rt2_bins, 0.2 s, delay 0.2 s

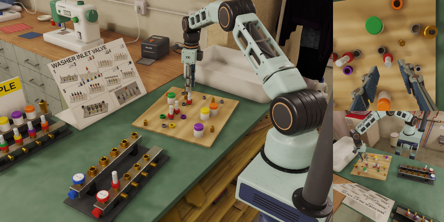R 592 -320 112, -1 0 -100, 34 -94 0, 42. Base. Camera -152 758 765, 54 -66 -52, -78 -63 -1

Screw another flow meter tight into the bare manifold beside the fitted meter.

0 128 128 109 128 128 128 177 128 128 128
